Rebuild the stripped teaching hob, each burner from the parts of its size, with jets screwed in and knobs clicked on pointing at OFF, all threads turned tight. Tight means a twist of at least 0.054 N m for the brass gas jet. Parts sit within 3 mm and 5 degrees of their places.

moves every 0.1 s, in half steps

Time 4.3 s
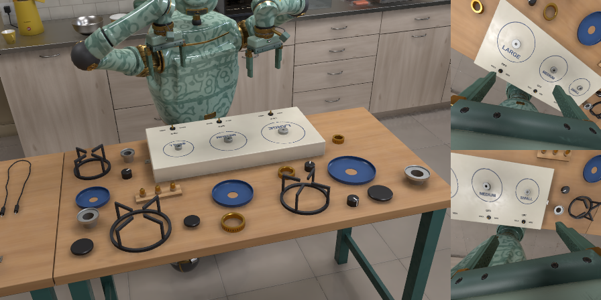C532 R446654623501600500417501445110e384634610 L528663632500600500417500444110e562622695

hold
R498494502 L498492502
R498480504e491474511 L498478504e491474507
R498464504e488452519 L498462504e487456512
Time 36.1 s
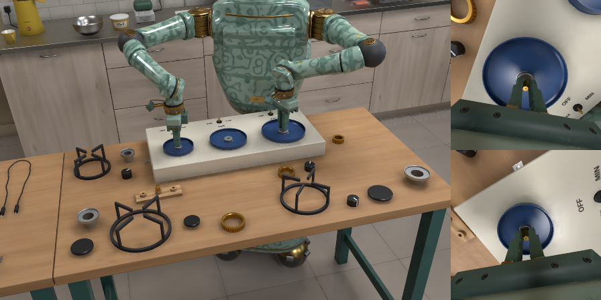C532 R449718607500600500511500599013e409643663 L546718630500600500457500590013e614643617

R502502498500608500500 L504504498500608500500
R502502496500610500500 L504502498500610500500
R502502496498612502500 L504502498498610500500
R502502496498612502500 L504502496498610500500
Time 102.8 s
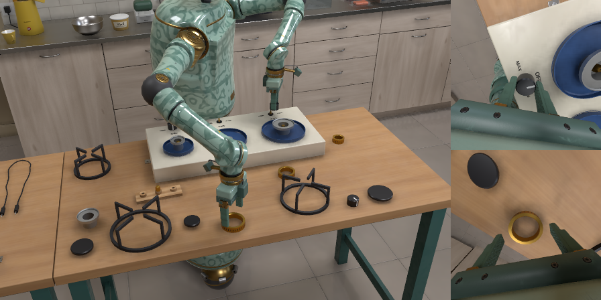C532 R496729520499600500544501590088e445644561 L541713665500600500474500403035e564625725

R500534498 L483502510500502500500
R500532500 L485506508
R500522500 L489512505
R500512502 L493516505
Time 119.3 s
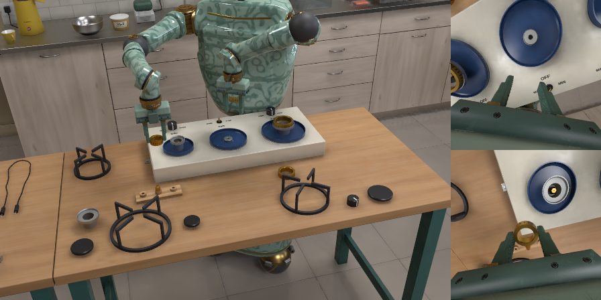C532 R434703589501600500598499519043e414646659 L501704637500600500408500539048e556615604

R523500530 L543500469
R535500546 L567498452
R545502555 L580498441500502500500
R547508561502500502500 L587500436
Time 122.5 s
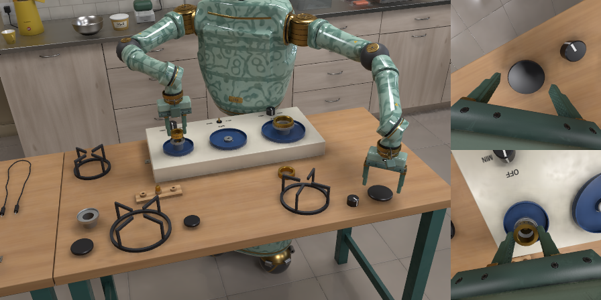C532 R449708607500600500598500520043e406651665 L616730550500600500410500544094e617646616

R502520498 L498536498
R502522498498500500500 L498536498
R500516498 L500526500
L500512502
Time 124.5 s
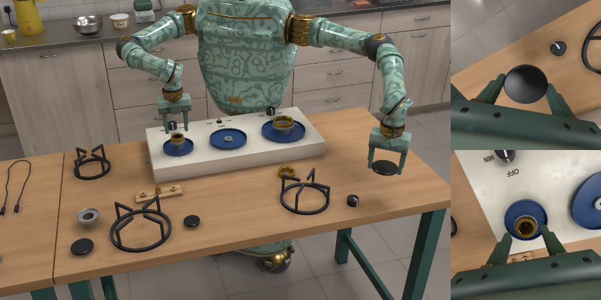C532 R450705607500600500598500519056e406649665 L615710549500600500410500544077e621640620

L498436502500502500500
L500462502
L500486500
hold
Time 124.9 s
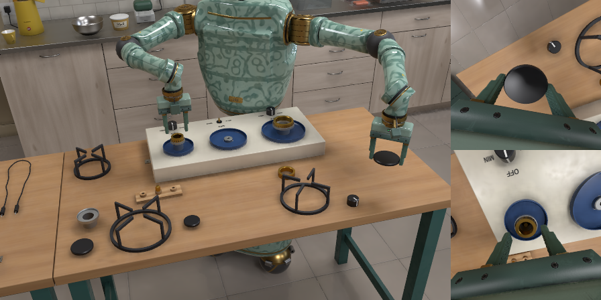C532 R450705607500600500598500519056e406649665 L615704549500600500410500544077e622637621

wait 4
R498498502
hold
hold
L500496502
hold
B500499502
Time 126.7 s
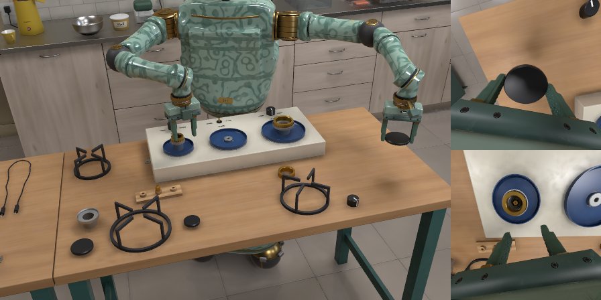C532 R459705594500600500590500544056e402649642 L634704582500600500402500520077e622637649

B512459576
B513457578
B513457579
B513458579
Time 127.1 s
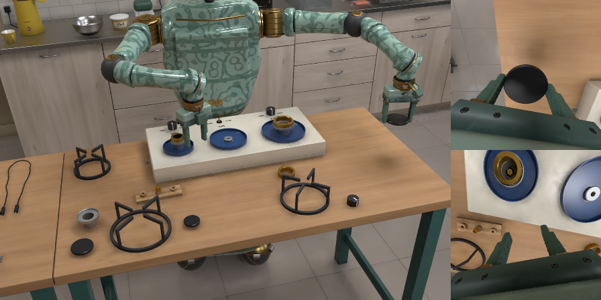C532 R469705585500600500577500564056e403649618 L642704614500600500400500496077e615637676

B512459575
B511461571
B510464567
B509468560
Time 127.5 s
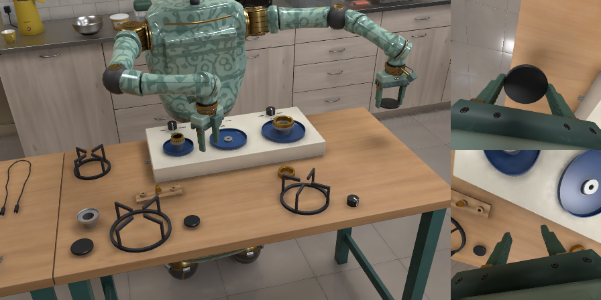C532 R480705579500600500562500579056e409649597 L644704644500600500403500475077e604637700

B508472551
B506477542
B504482532
B503488522
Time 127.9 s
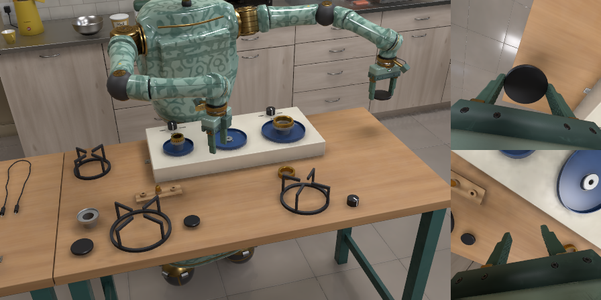C532 R487705577500600500552500585056e415649585 L641704660500600500407500464077e594637712

B502494511
hold
hold
hold
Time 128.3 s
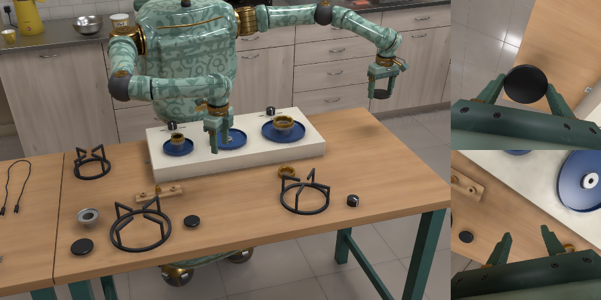C532 R488705577500600500551500586056e416649583 L642704661500600500407500463077e593637714

hold
hold
hold
R479498494500492500500 L479496494
R454498485500484500500 L454494485
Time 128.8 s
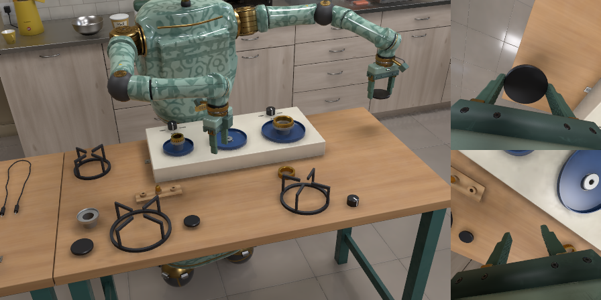C532 R487705576500600500549500587056e414649583 L640704661500600500407500463077e593637715

R429500476500476500500 L429492476
R416500471500470500500 L414492469
R410500468500466500500 L406496466
R408500466500464500472 L402496467
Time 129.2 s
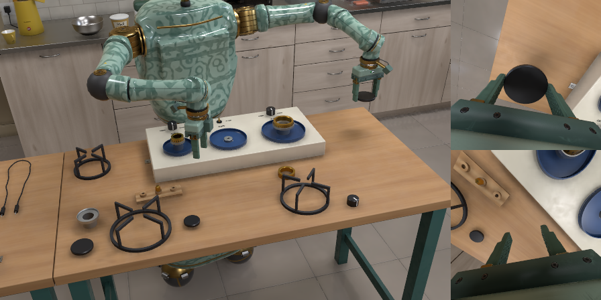C532 R470705570501600500530500595056e398647582 L623704655501600500407501463077e592637720

R406502466500464500500 L399496465
R406508468502466502500 L399496465e503490488
R408518468500466502500 L399498463e502486478
R412530470500466500500 L399498463e503484472
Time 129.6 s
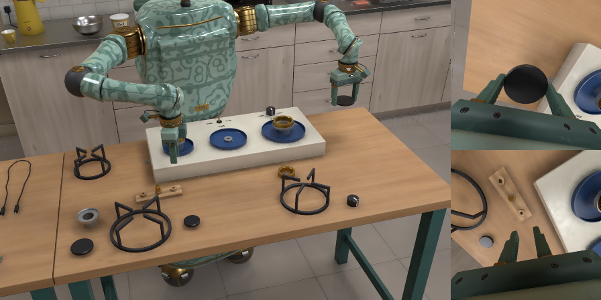C532 R450707563500600500504500600028e381645586 L602703647501600500407500463077e592635718

R427548474500466500500 L401498465
R439564479500466502500 L401496465
R464564488500472502500 L401498465
R483554496500480500500 L399498465
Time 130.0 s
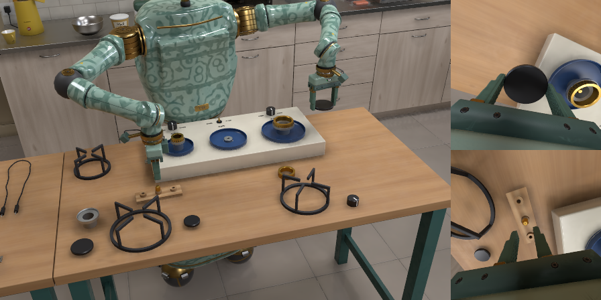C532 R437719558500600500480500598028e373649589 L581703639501600500407500463077e592632709

R494530499500488500500 L399498465
L401500465
L401502465
L408506468e481484422
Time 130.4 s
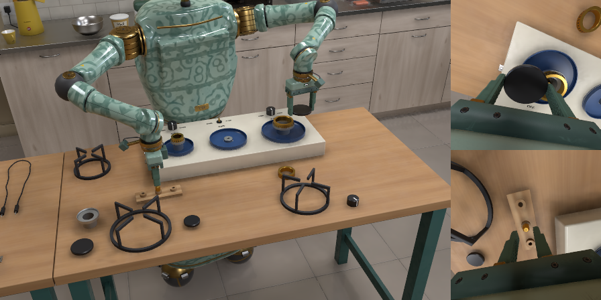C532 R436723558500600500475500597028e373650589 L559704632500600500407500463077e590629694

L424510472500500502500e478486432
L446512482
L473508491
hold
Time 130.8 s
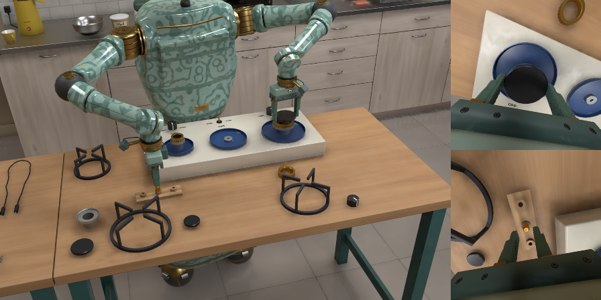C532 R436723558500600500475500597028e373650589 L547706627500600500407500463077e586627683

L500498500
R500500502
R500502502 L498498502
R500514502 L495500511
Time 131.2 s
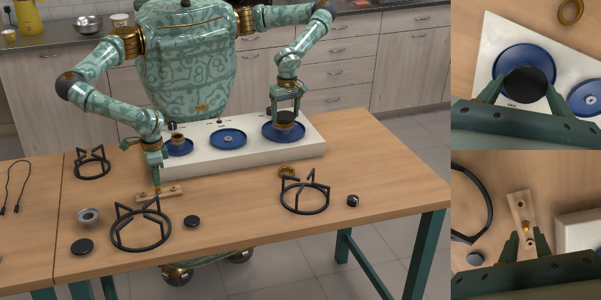C532 R436723558500600500475500597028e373651589 L547707627500600500407500463077e586628683

R502526502 L492504519
R500530502 L494510515
R500526500500502498500 L497516506
R498520500 L500516502
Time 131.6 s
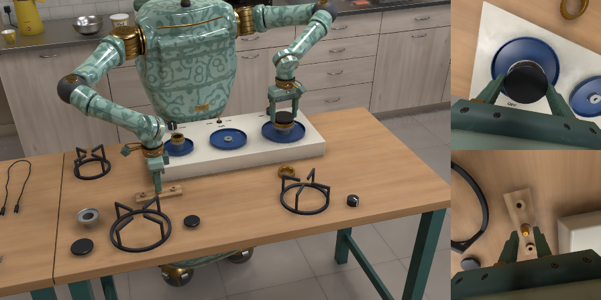C532 R436729558500600500475500597028e374653589 L546709630500600500407500463077e587629684

R500514500 L500512500
L500506502
hold
hold
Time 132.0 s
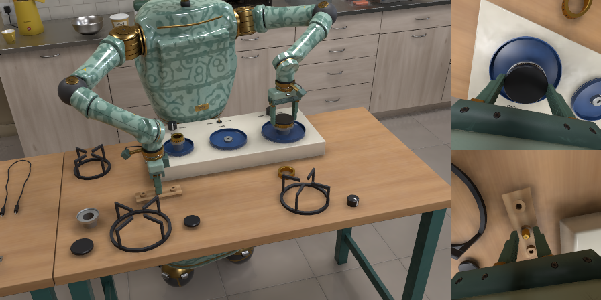C532 R436731558500600500475500597028e375654589 L546711630500600500407500463077e587630684

hold
R500500500500500500472 L500500500500500498513
hold
hold
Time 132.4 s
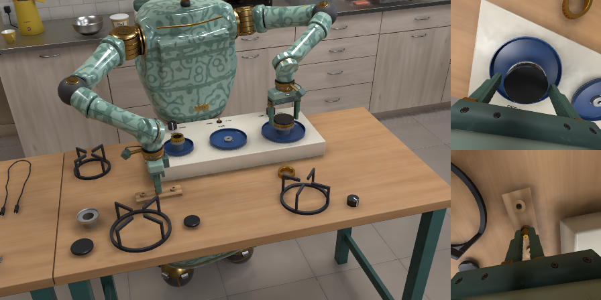C532 R436731558500600500476500597013e375654589 L546711630500600500407500463090e587630684

hold
L498486500
L498462498
R498486502500496500500 L499452474
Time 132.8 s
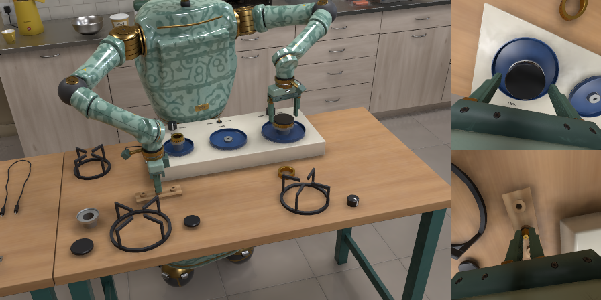C532 R436731558500600500475500597013e375654589 L546706629500600500407500463090e587628684

R500462502500492500500 L499458436500502502500
R505444507500484500500 L495472406
R514436517500472500500 L494484392500502500500
R527440529500464500500 L496498390500502500484
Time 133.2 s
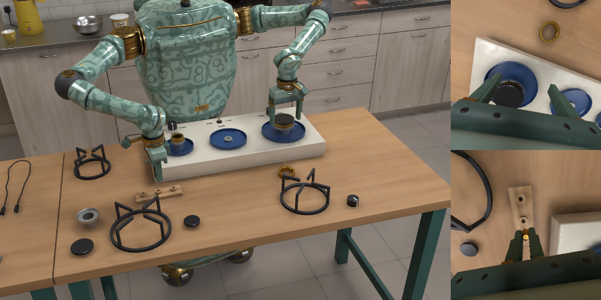C532 R438719561501600500460501592013e373649589 L545701608500600501407500464090e580625672

R539450540500462500500 L496510392500502500500
R546464547500462500500 L496532398498504500500
R550474551500462500500 L498556408
R552484552502464500500 L498578430498502498500
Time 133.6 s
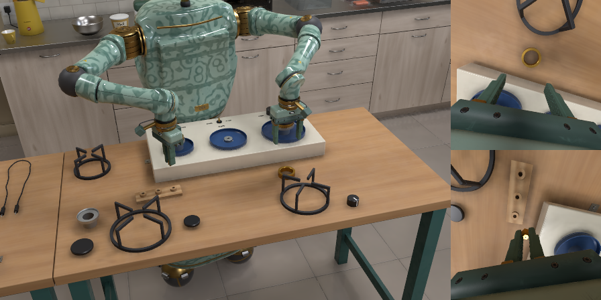C532 R449712571501600500436501577013e378645587 L545710588499600501406500466074e568633655

R552488554502464500500 L499594452498502498500
R552494554500462500500 L501592472
R552496554500462500500 L501578488
R552498554500464500500 L502552496
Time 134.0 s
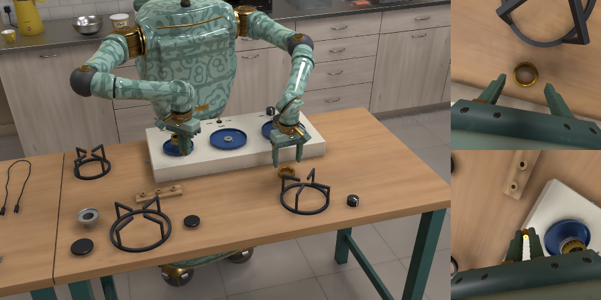C532 R460711582500600500417500556013e388644584 L544727582500600501406500467074e561647648

R552498554500464500500 L500524500498502498500
R555498556500462500500
R552498554500462500500
R552500554500464500500
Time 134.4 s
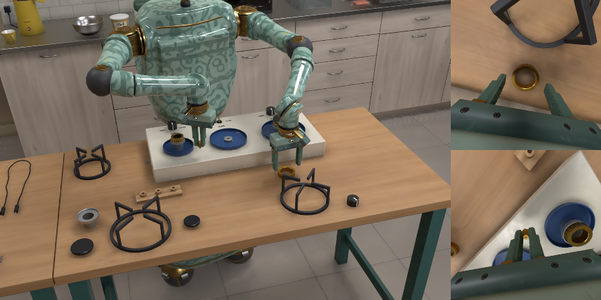C532 R472711594500600500405500530013e401643582 L544729582500600500405500468074e560649648

R552500554502464498500
R554500554502462498500
R554500554500462500500
R554502554500462500500
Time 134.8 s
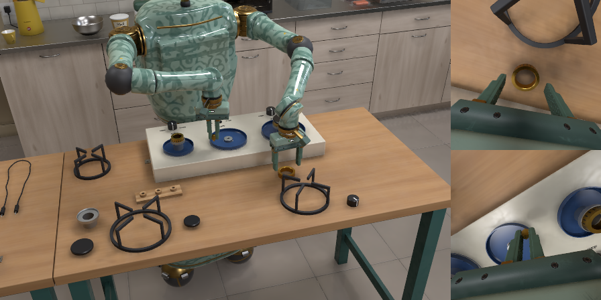C532 R484711606500600500400500502013e415643582 L544729582500600500405500468074e560649648

R552502554500462500500
R548506551500466498500e562510515
R543512545500468498500
R530514531500476500500
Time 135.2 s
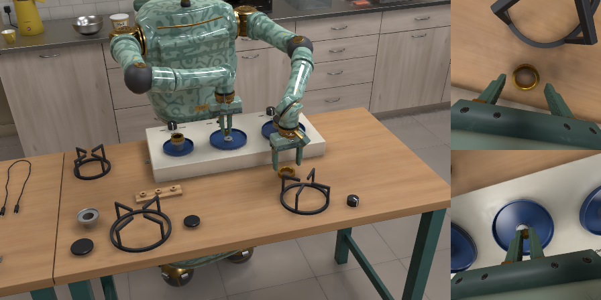C532 R494713616500600500403500478013e429644585 L544729582500600500405500468074e560649648

R514506515
R502500504
hold
hold
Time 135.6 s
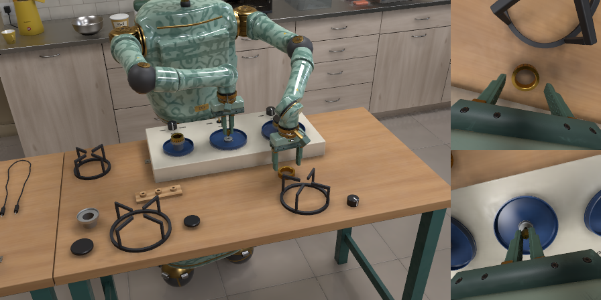C532 R495714617500600500403500475013e431645586 L544729582500600500405500468074e560649648

R498508504 L500516502
R497518506 L500534502
R498520504 L500534502500498502500
R500514502 L500522500e494508497
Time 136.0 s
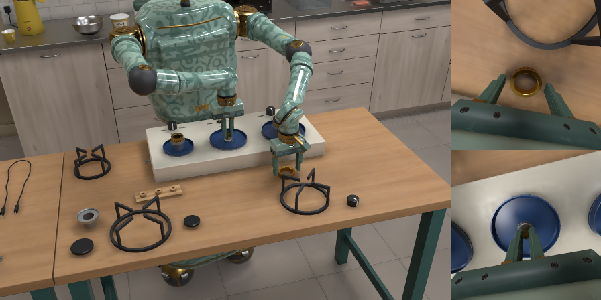C532 R495717617500600500403500475013e432646587 L545735582499600500406500467074e559652648

R500508502 L500510502
R498502502500506498500 L500502500500500500472
R498502502500542500500
R498502502502582500500
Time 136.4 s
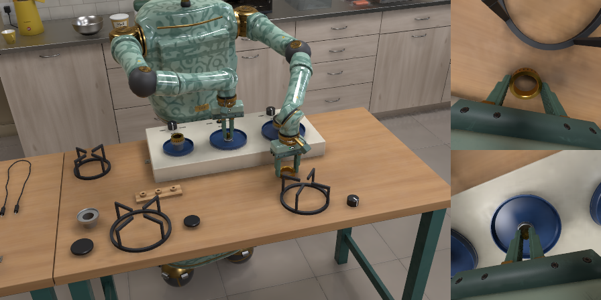C532 R495718617500600500400500496013e431648587 L545736582499600500406499467058e559653647

R500502502502600500500
R500502502500604500500e492538503
R500502502500604500500
R500502502500606500500 L500494502
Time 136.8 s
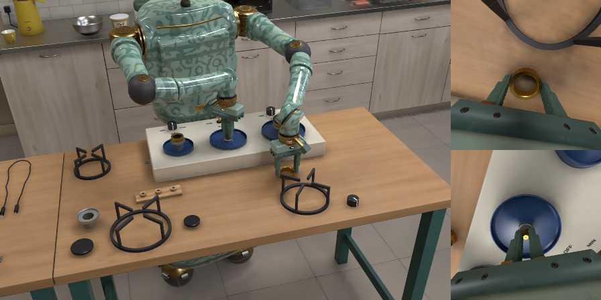C532 R495718617500600500425500566013e430654587 L545736582499600500406500467058e558652647

R500502502500606498500 L500476502
R500502502500604498500 L500450500
R500502502500604500500e493542509 L500424500
R500502502500606500500 L500404502
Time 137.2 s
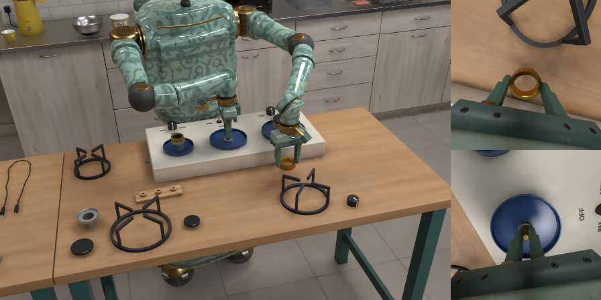C532 R495718617500600500493500600013e429662588 L545724582499600500406499467058e561647648

R500502502500604498500e495524507 L500396502
R500502502500606498500e498508502 L500396502
R500502502500606500500e500504500 L500410500
R500502502500606500500e500504500 L500430500500502500500
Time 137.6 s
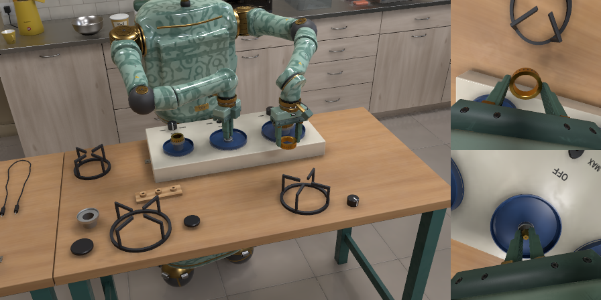C532 R495718617500600500565500576013e428664589 L545704582499600500406499467058e563635650

R500502502500606500500e500502500 L500460500
R500502502500604500500e500500500 L500486502
R500502502500602500500e498502500
R500502502500604500500e498504502
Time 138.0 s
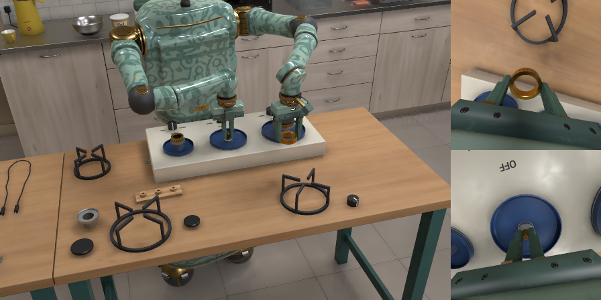C532 R495718617500600500599500510013e428665589 L545701582499600500405499468058e564632651

R500502502500606500500e500502500
R500502502500606500500e500500500
R500502502500604500500e500502500
R500502502500602500500e500504502
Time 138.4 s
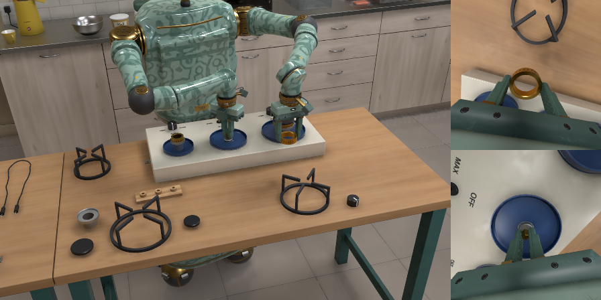C532 R495718617500600500578500438013e428665589 L545701582499600500405500468058e564632651

R500502502500606500500
R500502502500598500500
R500500502500562500500
R500500502500524500500
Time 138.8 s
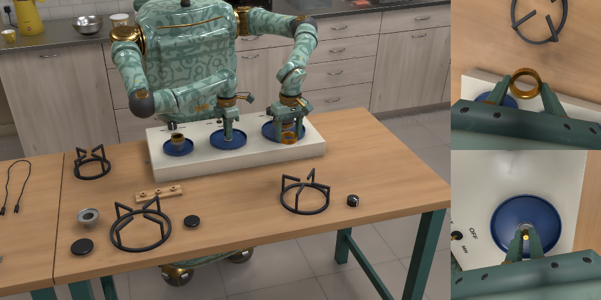C532 R495718617500600500533500406013e428668590 L545701582499600500405499468058e564632651

hold
hold
R500500502500530500500
R500500502500556500500
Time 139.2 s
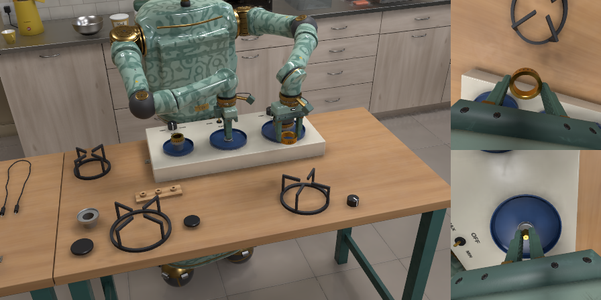C532 R495718617500600500518500402013e428669591 L545701582499600500405499468058e564632651

R500500502500542500500
R500500502500516500511
hold
hold
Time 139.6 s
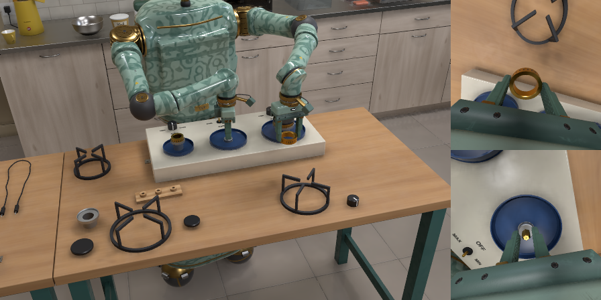C532 R495718617500600500506500400024e428671591 L545701582499600500405499468058e564632651

hold
R500500500500492500500
R500500500500456500500
R500500502500416500500
R498498502500396500500
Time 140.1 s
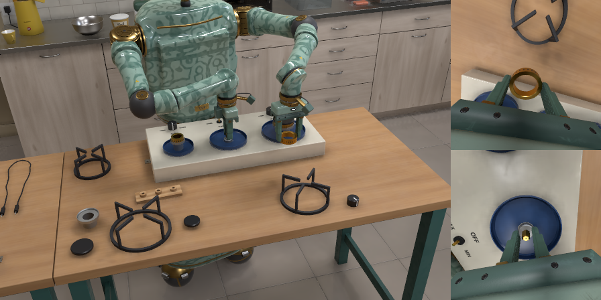C532 R495718617500600500537500407024e428668590 L545701582499600500405499468058e564632651

R498498500500392500500
R498500500500392500500
R498500500500392500500
R500498500500392500500
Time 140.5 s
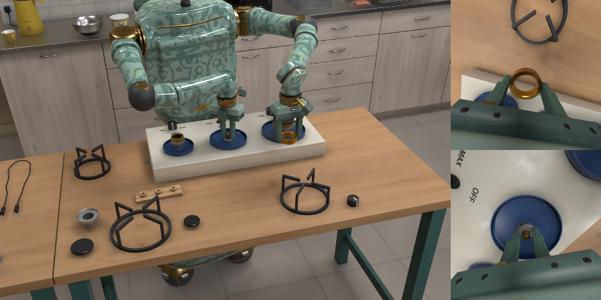C532 R495718617500600500593500462024e429660588 L545701582499600500405499468058e564632651

R500498500500392500500
R498498502500392500500
R498498502500392500500
R500500500500394500500
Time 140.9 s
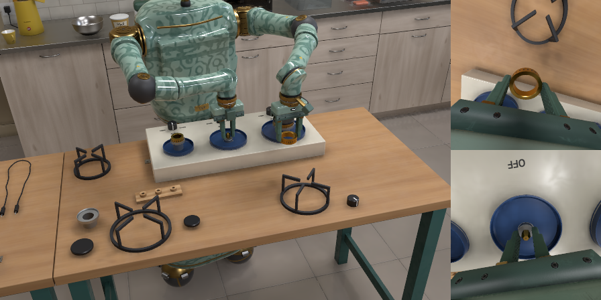C532 R495718617500600500591500541024e430652587 L545701582499600500405499468058e564632651

R500500500502392500500
R500498502502392500500
R498498502500392500500
R498500500500392500500
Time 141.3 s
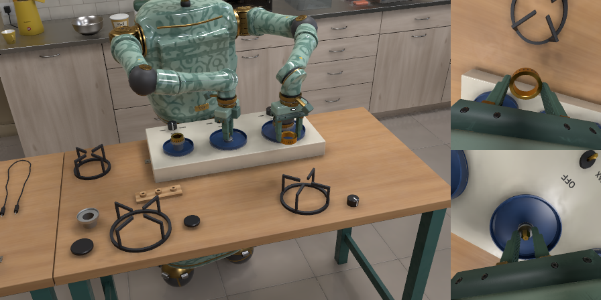C532 R495718617500600500534500594024e432645587 L545701582499600500405499468058e564632651

R498500500500392500500
R500498500500392500500
R500498500500392500500
R498498500500394500500
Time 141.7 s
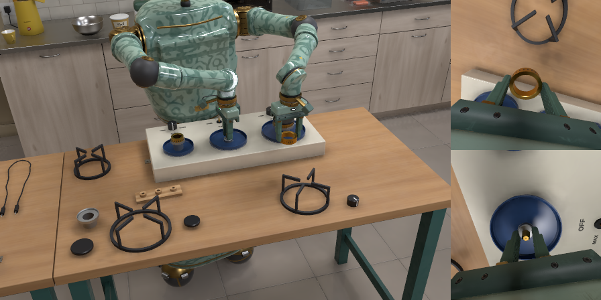C532 R495718617500600500456500590024e434639587 L545701582499600500405499468058e564632651

R498498502500392500500e506482503
R498500502500392500500
R500500500500392500500
R500498500500392502500
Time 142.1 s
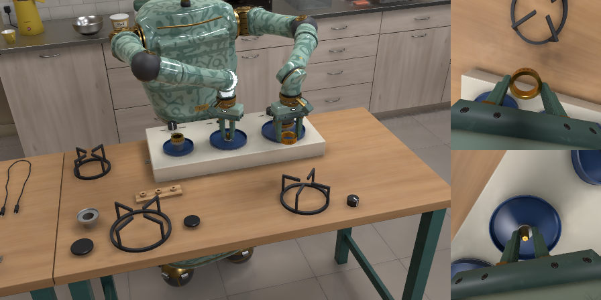C532 R495718617501600500404501530024e435635588 L545701582499600500405499468058e564632651

R500498502500394502500
R500498500500392500500
R498500500502398500500
R498500500500436500500
